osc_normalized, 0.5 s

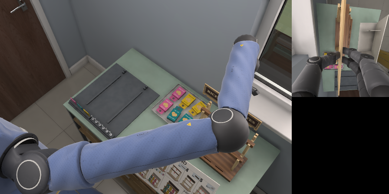R 793 -628 444, -9 2 -100, -97 21 9, 0, tips 0 -10 176, 15 11 178, -15 11 178. Base. Camera 18 -694 1620, 43 31 -85, 52 -85 -4

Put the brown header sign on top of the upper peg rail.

[-0.030, -0.161, -0.168, 0.000, 0.000, 0.000, 1.00, 0.000, 0.000, 0.000, 0.000, 0.000, 0.000, 0.000, 0.000, 0.000, 0.000, 0.000, 0.000]
